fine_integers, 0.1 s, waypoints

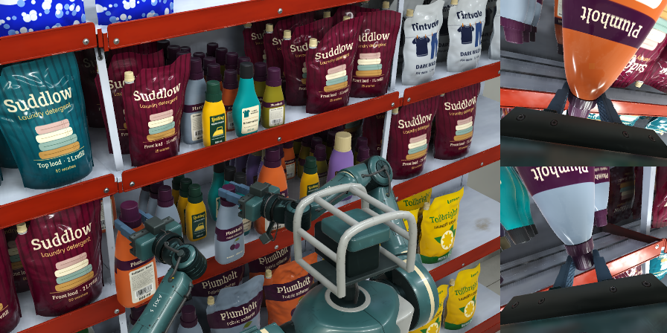R 406 75 1277, 95 32 0, -32 95 0, 32. L 393 349 1291, 98 18 4, -18 98 -1, 49. Base. Camera -830 854 2121, 73 -50 -47, -56 -83 0
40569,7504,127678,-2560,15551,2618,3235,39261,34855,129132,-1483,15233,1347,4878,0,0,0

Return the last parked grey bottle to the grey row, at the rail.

40358,14301,127678,-2675,15513,2721,2,39261,34855,129332,-1473,15171,1334,3957,21,-41,-4
